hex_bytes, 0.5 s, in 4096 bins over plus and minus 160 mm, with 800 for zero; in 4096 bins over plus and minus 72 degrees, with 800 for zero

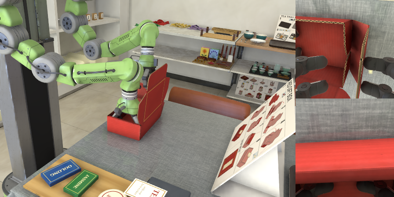R -42 550 870, 0 100 0, -90 0 44, 30, tips 18 -23 131, 18 24 131, -18 23 131, -18 -23 131. L 20 440 1048, 2 96 -29, 40 26 88, 43, tips 19 30 130, 18 -29 131, -18 -30 131, -18 30 131. Base. Camera 551, 3 42 91, 100 -6 0

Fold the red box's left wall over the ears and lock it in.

800800800800800800BB2800800800800800800800800800800800800787A16664789840AD8A88800800800800800800800800800800800800800800800
